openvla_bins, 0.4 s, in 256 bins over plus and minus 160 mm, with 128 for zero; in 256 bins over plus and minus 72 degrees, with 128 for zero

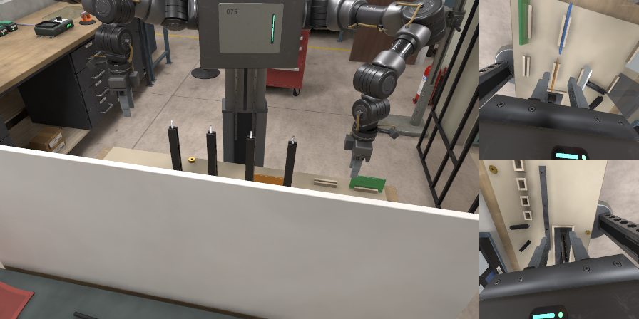R -335 -154 1062, -2 79 62, -3 -62 79, 40. L 346 30 1067, -2 79 62, -21 60 -77, 36. Base. Camera 1722, 1 -79 -62

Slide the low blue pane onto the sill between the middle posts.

128 128 128 128 128 128 92 178 166 148 128 128 128 84 128 128 128
